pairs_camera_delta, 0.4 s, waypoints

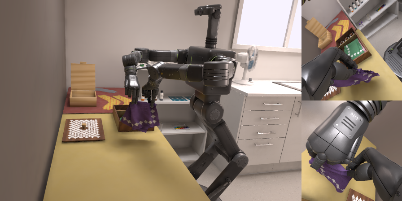R -85 5 1266, -7 96 28, 25 29 -93, 0, tips 13 38 126, 23 49 125, 5 51 126, -10 43 56, -22 42 51. L 6 16 1296, -8 96 28, 26 29 -92, 0, tips 13 -42 125, 24 -52 126, 6 -56 126, -10 -41 57, -22 -42 51. Base. Camera 587, 7 -96 -28

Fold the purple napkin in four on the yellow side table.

R: position x=+0 y=+0 z=+2 thumb thumb_x=+4 thumb_y=+23 thumb_z=-9 index index_x=-3 index_y=-11 index_z=-4 middle middle_x=+0 middle_y=-8 middle_z=-4 ring ring_x=+0 ring_y=+0 ring_z=+0 little little_x=+1 little_y=-1 little_z=+1 | L: position x=+0 y=+0 z=+0 thumb thumb_x=+3 thumb_y=-19 thumb_z=-8 index index_x=-3 index_y=+9 index_z=-3 middle middle_x=-1 middle_y=+9 middle_z=-5 ring ring_x=-1 ring_y=-1 ring_z=-1 little little_x=+0 little_y=+0 little_z=+0 | base forward=+0 left=+0 turn_left=+0.0
